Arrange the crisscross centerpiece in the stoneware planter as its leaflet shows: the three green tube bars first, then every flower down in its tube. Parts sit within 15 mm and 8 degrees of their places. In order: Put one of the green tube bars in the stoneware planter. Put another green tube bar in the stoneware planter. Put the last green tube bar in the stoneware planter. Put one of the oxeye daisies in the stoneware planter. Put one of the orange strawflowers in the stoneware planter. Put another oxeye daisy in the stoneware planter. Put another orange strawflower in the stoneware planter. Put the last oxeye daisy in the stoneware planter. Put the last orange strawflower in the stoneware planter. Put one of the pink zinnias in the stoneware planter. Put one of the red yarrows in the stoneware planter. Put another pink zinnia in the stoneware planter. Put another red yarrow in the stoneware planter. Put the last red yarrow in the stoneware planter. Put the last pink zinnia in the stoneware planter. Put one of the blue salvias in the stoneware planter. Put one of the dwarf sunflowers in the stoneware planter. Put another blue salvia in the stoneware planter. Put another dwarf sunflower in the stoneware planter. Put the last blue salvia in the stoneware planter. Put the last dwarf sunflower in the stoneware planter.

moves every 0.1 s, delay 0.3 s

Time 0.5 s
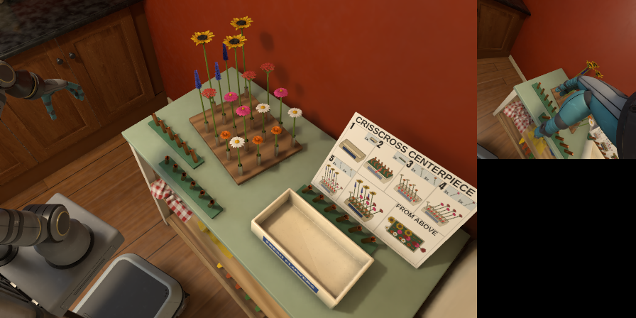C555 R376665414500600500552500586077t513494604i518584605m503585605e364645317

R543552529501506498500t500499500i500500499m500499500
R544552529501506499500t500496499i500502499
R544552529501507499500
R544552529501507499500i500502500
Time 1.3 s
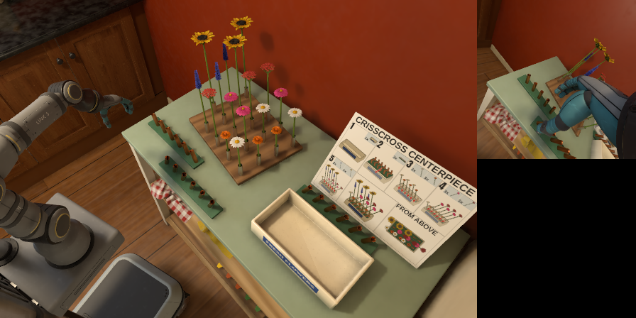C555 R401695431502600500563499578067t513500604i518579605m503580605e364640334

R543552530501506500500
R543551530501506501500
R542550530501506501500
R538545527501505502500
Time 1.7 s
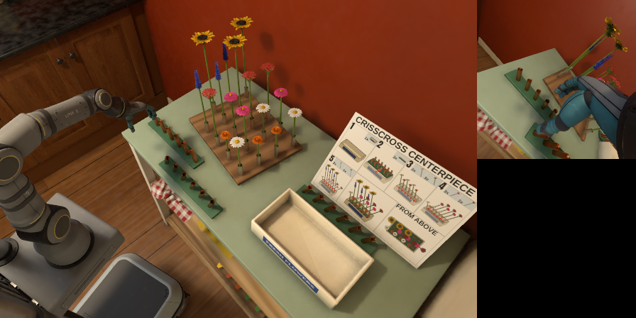C555 R414712440503600499568499574068t513499604i518580605m503580605e367640351

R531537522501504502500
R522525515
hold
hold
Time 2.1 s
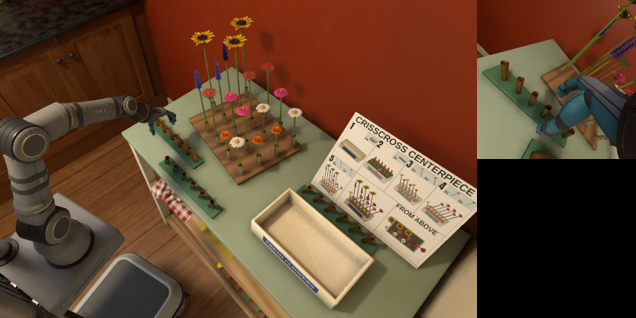C555 R427728449501600499572500569068t513499604i518580605m503580605e374645370

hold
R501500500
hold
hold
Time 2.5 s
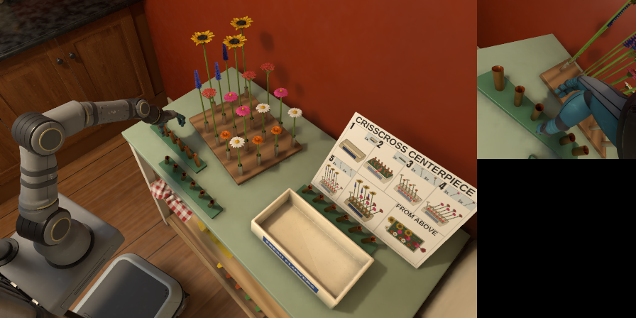C555 R432734453500600499574501568068t513499604i518580605m503580605e377649376

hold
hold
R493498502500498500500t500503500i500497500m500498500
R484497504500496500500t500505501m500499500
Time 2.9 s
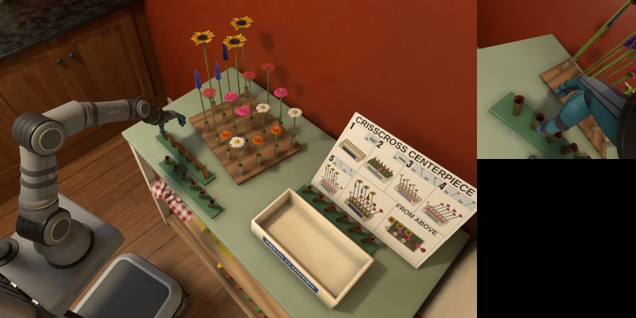C555 R432734453500600500574500568068t513499604i518580605m503580605e377649376

R472495507500493500500t501514501i500491501m500496500
R464494509500491500500t500502500i500498500m500499500
R463494509500490500500t500508500i500494500m500496500
R469495508500492500500t500495499i500502500m500499500
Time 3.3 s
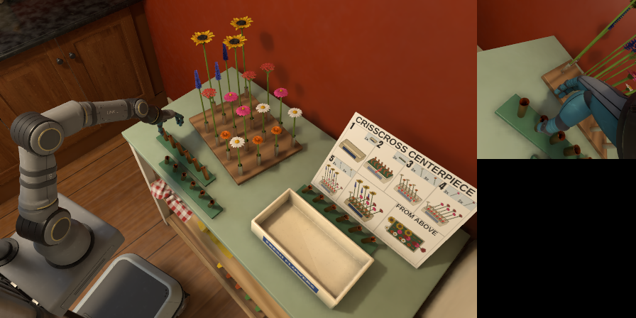C555 R431734454500600500573500569064t513501604i518577605m503579605e377649376

R480497505500495500500
hold
hold
Rt500499500
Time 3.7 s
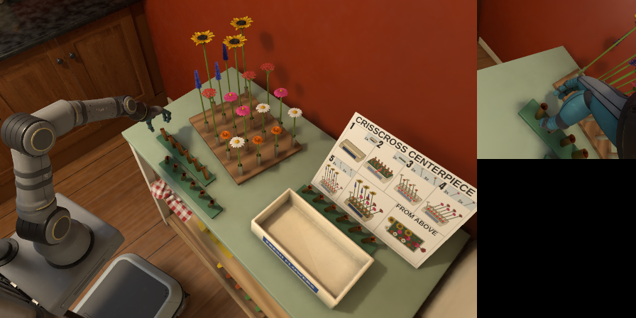C555 R419732457500600500565500576055t513507605i518573606m504575605e373647374

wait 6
B500500496
B500500483
B500500465
B500500447
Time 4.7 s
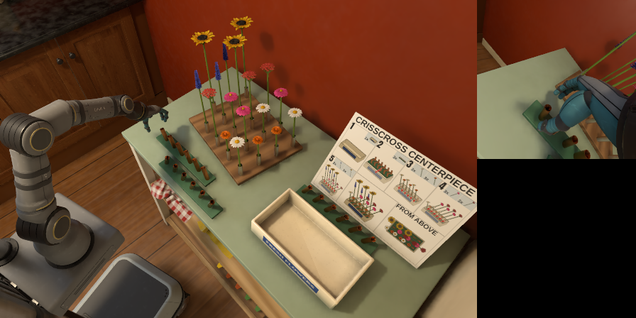C555 R417732457500600500564500577060t513503604i518575606m504576605e373647373

B500500436
B500500432
B499500434
B499500443
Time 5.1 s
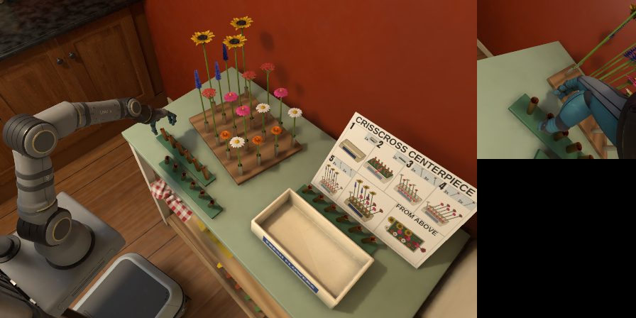C555 R427732452500600500570500571060t513503604i518575606m504576605e376647372

R501499499 B500500458
B500500477
hold
hold
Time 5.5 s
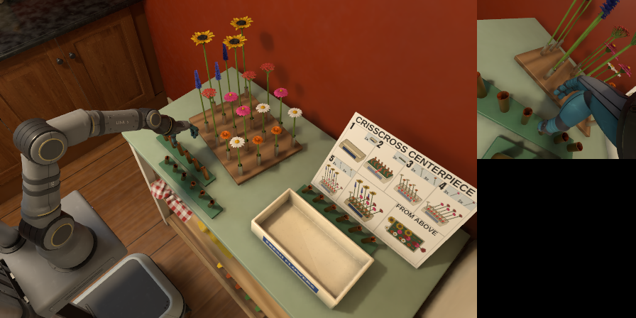C555 R447732437500600500582500558060t513503604i518575606m504576605e383647367

hold
hold
R492500505500498500500
R483501511500495500500
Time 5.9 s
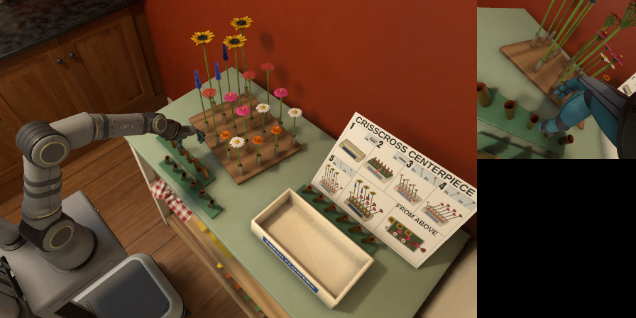C555 R452732433500600500584500554060t513503604i518575606m504576605e384647366

R469503520500491500500
R460505525500488500500
R459505524500487500500
R465505520500489501500
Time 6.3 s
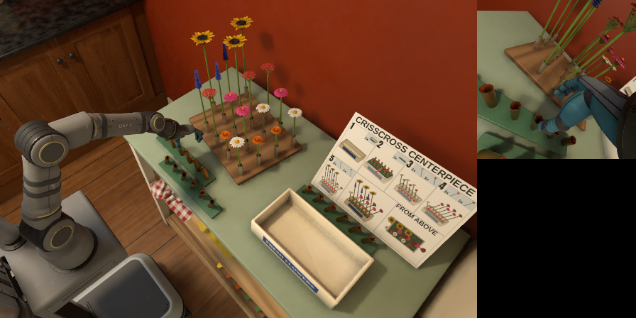C555 R449732435500600500583500556060t513503604i518575606m504576605e384647366

R477503513500492501500
hold
hold
hold
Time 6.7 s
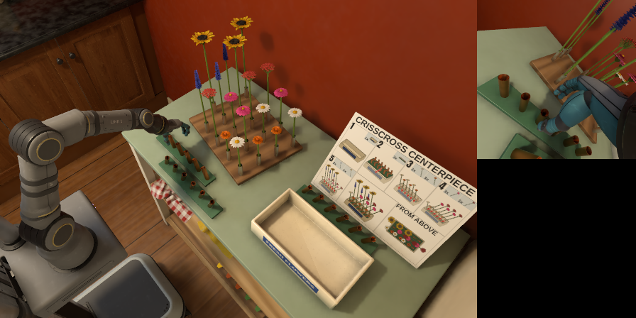C555 R437733442500600500575500567060t513503604i518575606m504576605e381646367

hold
R501499498500504499500t500497500i500503500m500503500
R500498497500508498500t500492500i500509500m500508500
R500496495500513497500t500491500i500509500m500509500
R500494494500518496500i500506499
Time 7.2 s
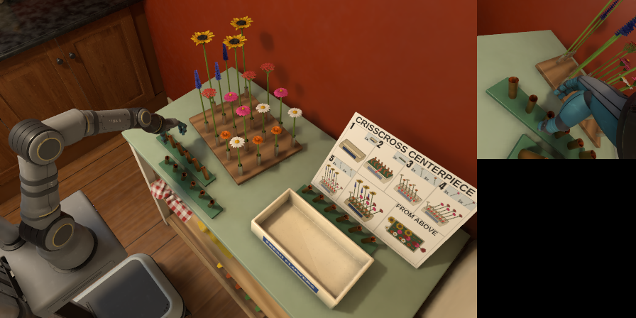C555 R435734443500600499573500569060t513503604i518575606m504576605e381646367

R500493492500522494500t500497500m500503500
R500493492500524494500
R500494491500524493500i500501500
R501494491500524493500
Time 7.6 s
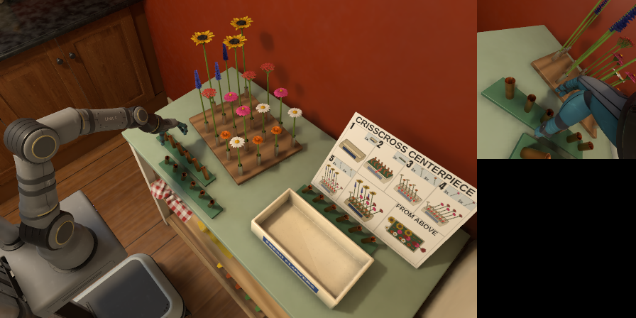C555 R435733442502600499580499560078t513494604i518585606m503584605e377646368

R501494491500524493500
R500494492500525493500
R500495492500525494500
R500496492499523494500
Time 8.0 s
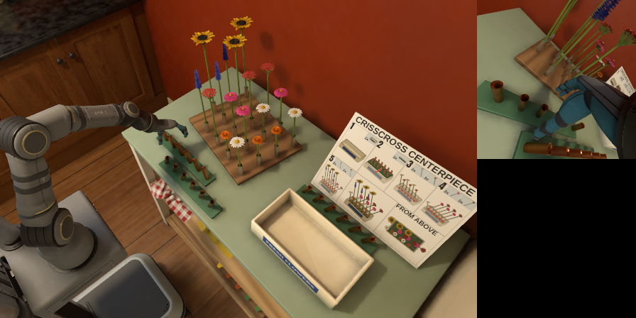C555 R435731439509600498592493537080t513493604i518586605m503585605e371646371

R500497493499520495500
R500499494499515496500
R500499496500510498500
R501500498
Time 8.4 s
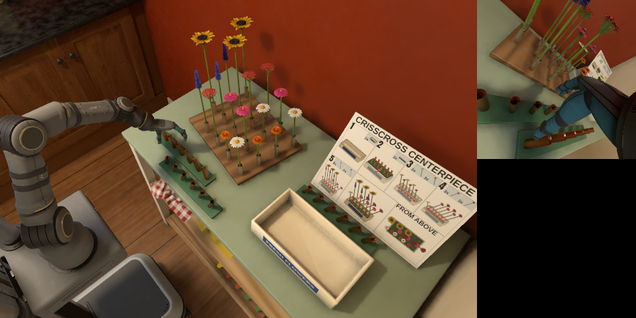C555 R435729437515599495598486511080t513493604i518586605m503585605e367648374

hold
hold
hold
hold
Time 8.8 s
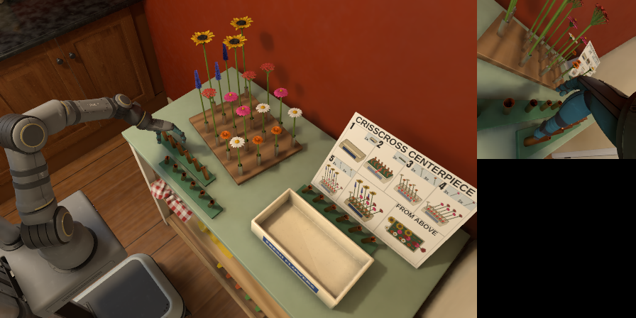C555 R434729435517598492598483498080t513493604i518586605m503585605e366650377

hold
hold
R501500499
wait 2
B501504499
B503514500
B507529500
R500500502 B511543501
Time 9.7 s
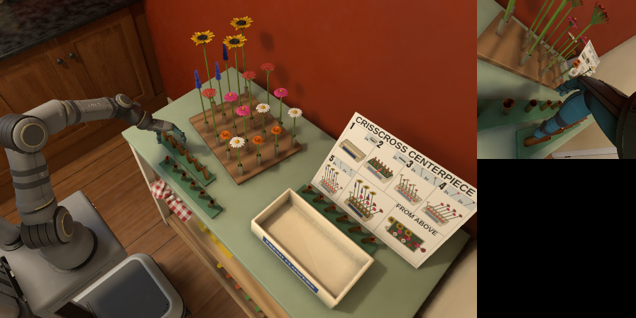C555 R435729435517598492598483498080t513493604i518586605m503585605e366650377

B514554501
B515560501
B514560501
B513555501
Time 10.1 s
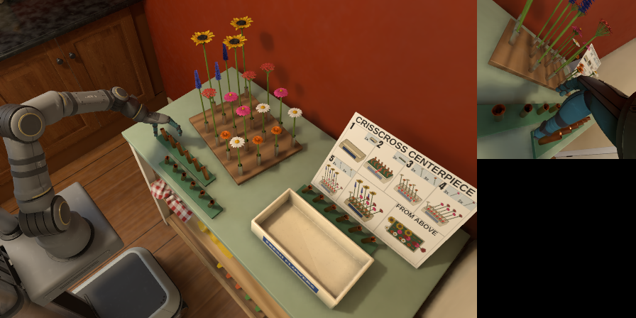C555 R429729446517598492598483498080t513493604i518586605m503585605e361650386

B511546501
B508533500
B504517500
hold
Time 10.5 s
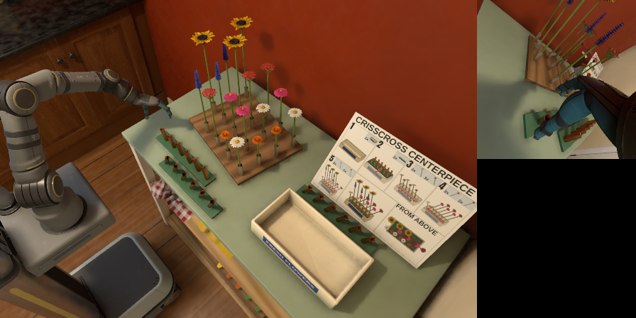C555 R417729468517598492598483498080t513493604i518586605m503585605e350650407

hold
hold
hold
hold
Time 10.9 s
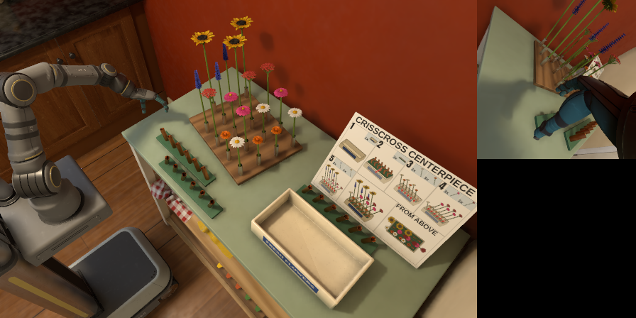C555 R414729473517598492598483498080t513493604i518586605m503585605e346650415

hold
R501500498500503499500
R500500497500507498500
R500500495500513497500
R500501494500518496500
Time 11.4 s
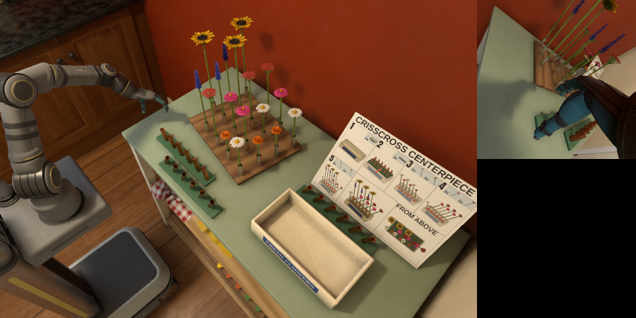C555 R414729473517598492598483498080t513493604i518586605m503585605e346650415

R500502493500522495500
R501503492499524494500
R500503491499524494500
R501504491499524494500
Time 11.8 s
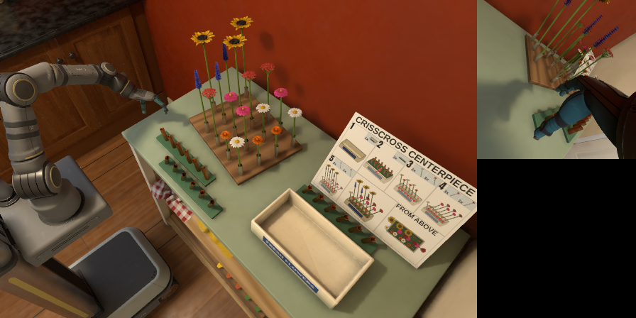C555 R414729472519598490597480487080t513493604i518586605m503585605e345651417

R501504491500524494500
R501505492500524494500
R501505492500524494500
R500505492499523494500
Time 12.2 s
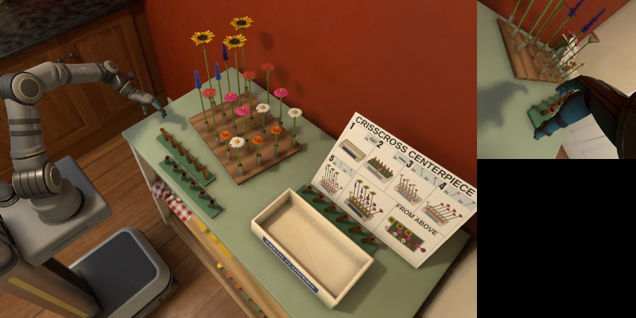C555 R414730469522596485589474463080t513493604i518586605m503585605e344656423

R501504493499520495500
R501504494500516496500
hold
R501501498500505499500
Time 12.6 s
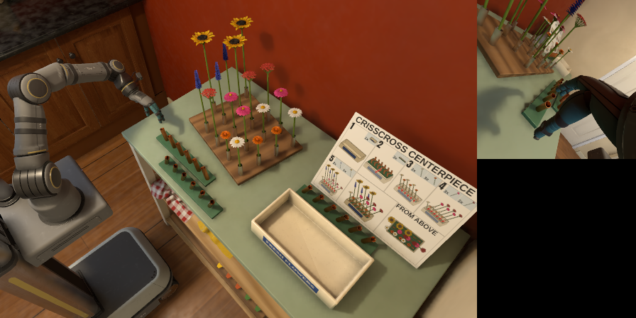C555 R414732466524595478572468439080t513493604i518586605m503585605e345663429

hold
hold
hold
hold
